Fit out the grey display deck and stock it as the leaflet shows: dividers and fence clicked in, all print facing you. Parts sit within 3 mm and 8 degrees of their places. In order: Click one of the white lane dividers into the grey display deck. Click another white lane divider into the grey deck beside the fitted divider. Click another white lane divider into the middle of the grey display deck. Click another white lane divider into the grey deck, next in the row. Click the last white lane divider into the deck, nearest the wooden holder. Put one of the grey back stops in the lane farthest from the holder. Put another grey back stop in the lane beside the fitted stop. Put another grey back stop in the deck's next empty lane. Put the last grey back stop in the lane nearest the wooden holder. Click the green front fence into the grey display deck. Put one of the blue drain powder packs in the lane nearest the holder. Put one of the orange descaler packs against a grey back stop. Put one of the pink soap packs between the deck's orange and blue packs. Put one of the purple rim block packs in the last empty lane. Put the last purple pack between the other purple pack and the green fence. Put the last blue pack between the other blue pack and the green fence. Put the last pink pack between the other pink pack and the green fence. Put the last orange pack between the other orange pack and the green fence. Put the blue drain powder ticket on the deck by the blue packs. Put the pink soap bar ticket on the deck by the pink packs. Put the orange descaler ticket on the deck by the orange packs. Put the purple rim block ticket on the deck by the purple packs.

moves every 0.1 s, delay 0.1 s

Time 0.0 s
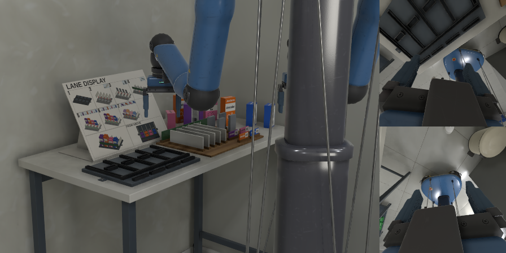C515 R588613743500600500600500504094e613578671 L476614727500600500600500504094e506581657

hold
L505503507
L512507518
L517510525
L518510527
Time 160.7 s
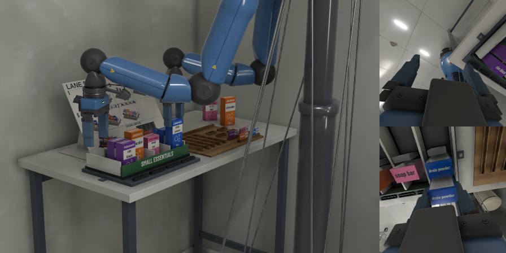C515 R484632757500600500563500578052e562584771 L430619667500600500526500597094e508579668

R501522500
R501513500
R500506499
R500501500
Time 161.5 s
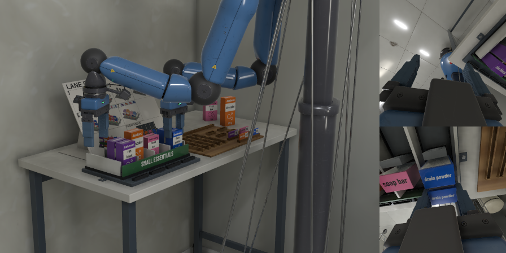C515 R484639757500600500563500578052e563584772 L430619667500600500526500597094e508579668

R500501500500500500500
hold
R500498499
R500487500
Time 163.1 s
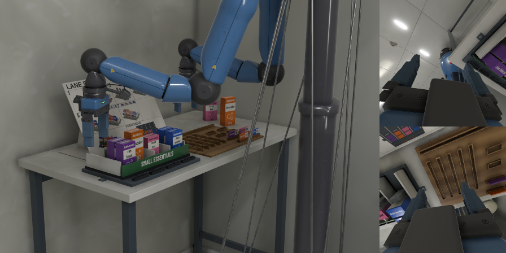C515 R496625809497600507576498565075e569584770 L430619667500600500526500597094e508579668

R515500561503506501500
R515501561504506501500
R515501561504506501500
R515501561503506501500
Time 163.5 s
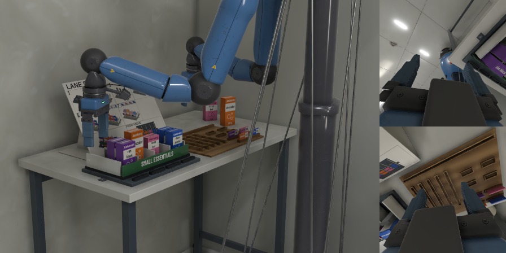C515 R502625832496599511581497558075e564584773 L430619667500600500526500597094e508579668

R515501561503506502500
R515501561503506502500
R515501560503506501500
R515501560504506501500
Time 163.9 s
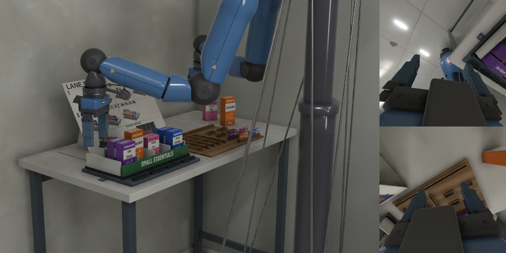C515 R509626862494599515587498550075e555582787 L430619667500600500526500597094e508579668

R515502560503506502500
R515503560503505502500
R516503560503505502500
R515505559503505502500
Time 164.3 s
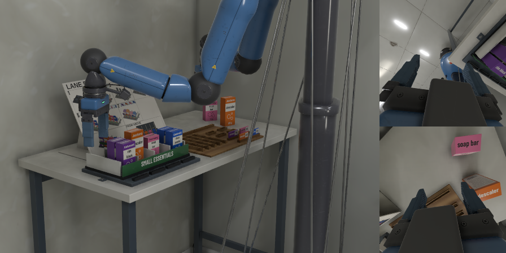C515 R516628889493598519591499542075e552576804 L430619667500600500526500597094e508579668

R514507555503504502500
R511510542502503501500
R508512528502502501500
R504511515
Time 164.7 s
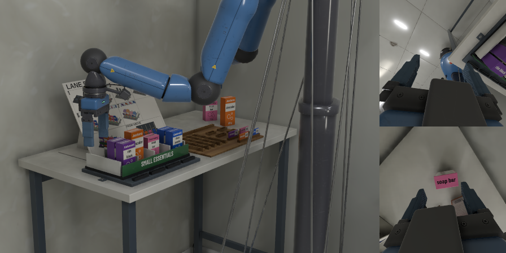C515 R521631907492597521592500538075e550570817 L430619668500600500526500597094e508579668

R501508506
R500504501
hold
hold
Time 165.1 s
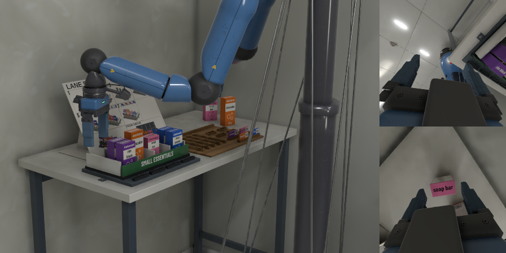C515 R521634909491597522593500538075e550568820 L430619667500600500526500597094e508579668

hold
R499513500
R499524500500501500500
R500521500
R500512500500500500472
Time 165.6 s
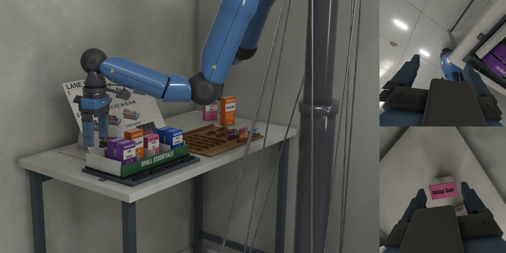C515 R521641909491597522593500537075e550567822 L430619667500600500526500597094e508579668

R500505500
hold
hold
hold
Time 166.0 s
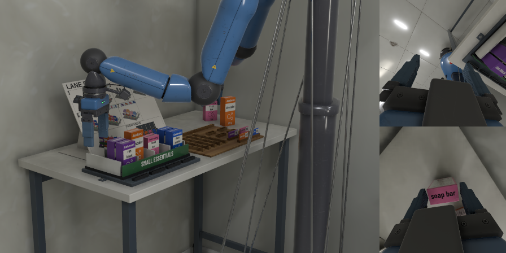C515 R521643909491597522593500537058e550567822 L430619667500600500526500597094e508579668

hold
R501498500
R501489500
R500479499
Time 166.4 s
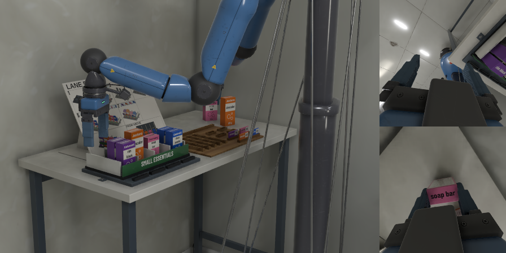C515 R521643909491597522593500537057e550567822 L430619668500600500526500597094e508579668

R498476493
R496476484500499501500
R493476470500498501500
R489477458500497501500
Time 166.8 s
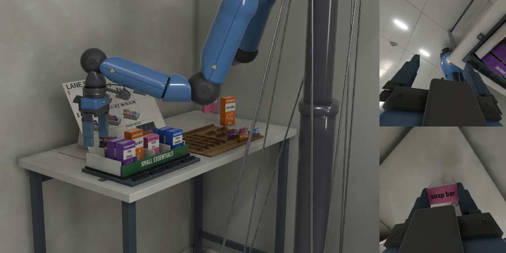C515 R519631902490597522592500539057e551572813 L430619668500600500526500597094e508579668

R487478449500496501500
R486480445499495501500
R486482444499496501500
R486483444499496501500
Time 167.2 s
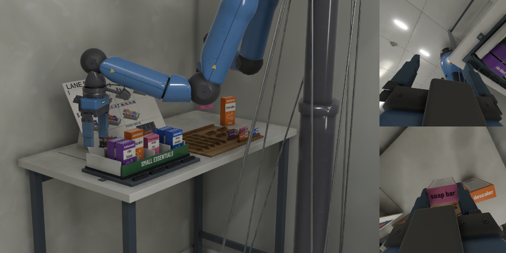C515 R514621878487597522590502544057e555580795 L430619667500600500526500597094e508579668

R486483444499496502500
R486484444499496502500
R487485442499496502500
R487485442499496502500
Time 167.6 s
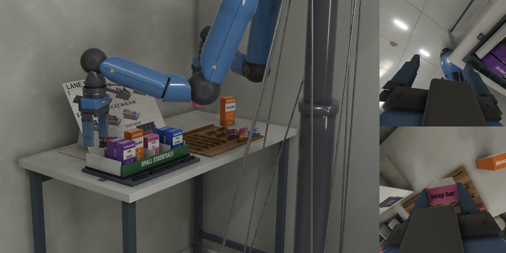C515 R508614853484597521587504549057e561583779 L430619668500600500526500597094e508579668

R486486442499497502500
R486486442499497503500
R487487443499497503500
R487488443499497503500
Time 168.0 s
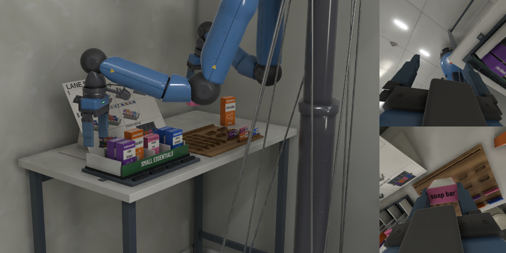C515 R503608831480596520585507553057e567584770 L430619667500600500526500597094e508579668

R486488442499497503500
R486489441499498503500
R486490442499498503500
R486490441499497503500
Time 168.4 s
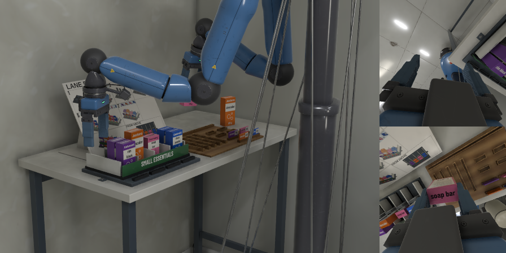C515 R497603802475595519582511556057e579582767 L430619667500600500526500597094e508579668

R486492441499497502500
R485493441499497502500
R483495441500497502500
R482499442500497501500
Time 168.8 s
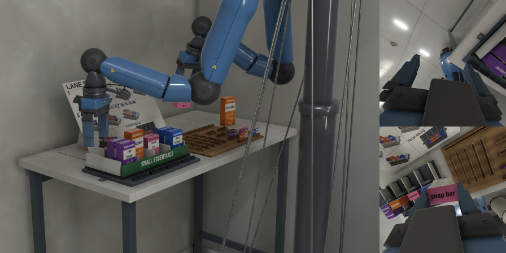C515 R491599776472594519580513559057e577583773 L430619668500600500526500597094e508579668

R481503443500496499500
R479508445500494497500
R478516453500492496500
R478523462501491495500
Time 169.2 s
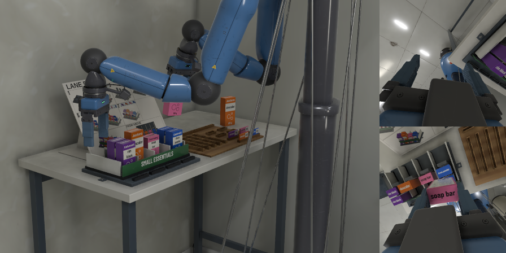C515 R482603753474595517575509566057e563584771 L430619667500600500526500597094e508579668

R478533470501490494500
R478540477501489493500
R482538485500491495500
R488532491500494497500
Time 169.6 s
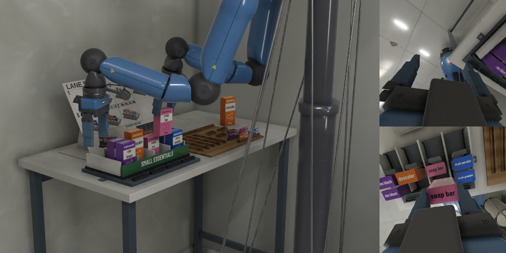C515 R474617743480597517566501575057e556583767 L430619667500600500526500597094e508579668

R495522496500497498500
R499512499
R500505500500499500500
hold
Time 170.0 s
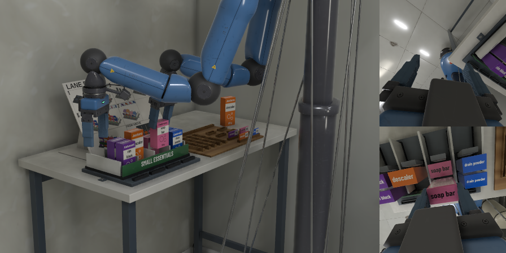C515 R472626742482597516563499578057e554583766 L430619667500600500526500597094e508579668

hold
R498509501
R497520502
R498527502
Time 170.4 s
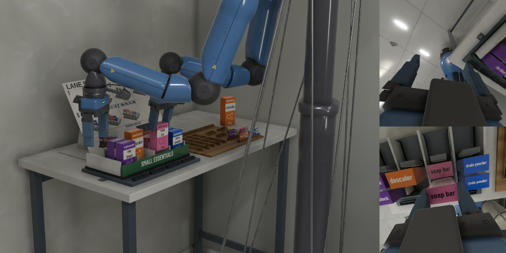C515 R471630742482597516563499578057e554583766 L430619667500600500526500597094e508579668

R500529501
R501522500
R501513500
R501506500
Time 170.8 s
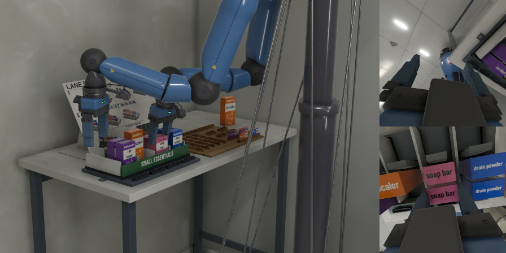C515 R471640742482597516563499578057e554583767 L430619667500600500526500597094e508579668

hold
R500502500500500500500
hold
R500502500500500500510
R500502500500500500507
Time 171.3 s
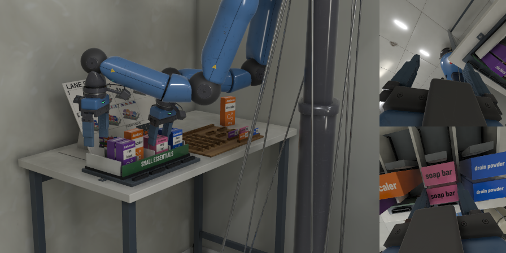C515 R471640742481597515563500578057e555583767 L430619667500600500526500597094e508579668

hold
hold
hold
hold
R501497500
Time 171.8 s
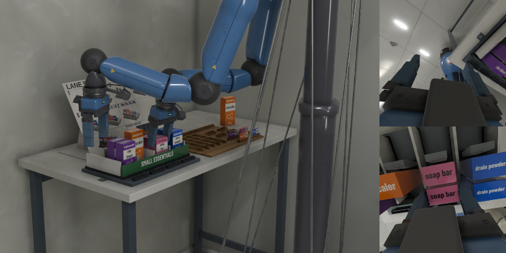C515 R471641742481597515563500578064e554583767 L430619667500600500526500597094e508579668

R501486500
R501476501
R504474506
R509477514500500499500
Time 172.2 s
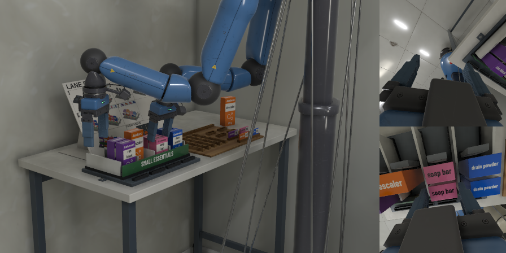C515 R471634743481597515563500578064e555583767 L430619667500600500526500597094e508579668

R516479528500499497500
R523481541501499497500
R528484549501500497500
R530487553500500497512
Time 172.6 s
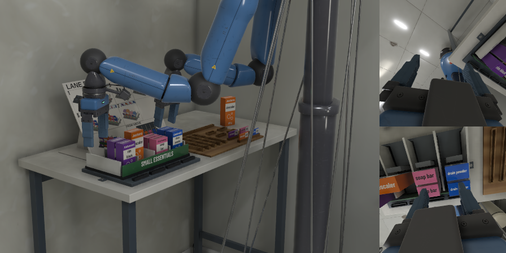C515 R478626754484597515562498579064e562583771 L430619667500600500526500597094e508579668

R530490555499501497500
R529493556499502498500
R528496556499503498500
R527497556499503498500
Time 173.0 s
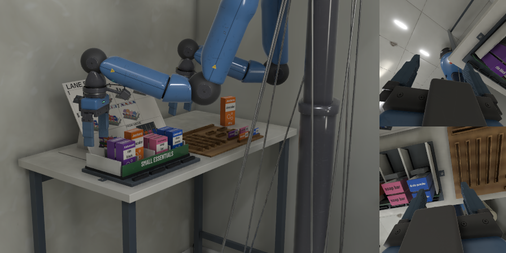C515 R492621782488598513563498578076e578583771 L430619668500600500526500597094e508579668

R527497556499503498500
R527498557499504498500
R527499558499504498500
R526500558498504498500
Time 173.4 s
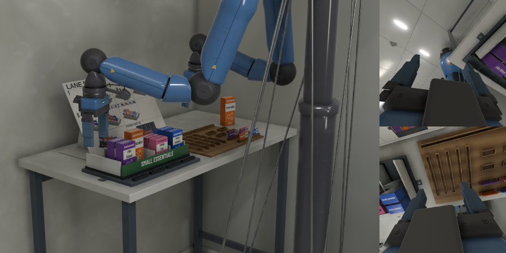C515 R504619806491599510567499574076e577583765 L430619667500600500526500597094e508579668

R526500558498504498500
R526500558499504498500
R526500558499504498500
R527500558499504498500
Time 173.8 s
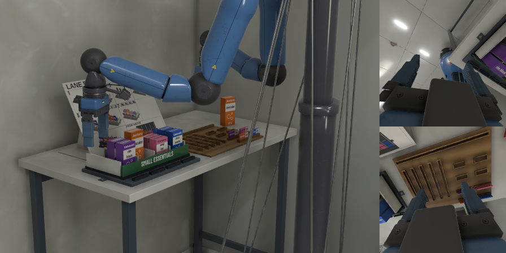C515 R514619829493600507570500571076e569583768 L430619667500600500526500597094e508579668

R527500558499504498500
R527501558499504497500
R527501558498504497500
R526502558498504498500
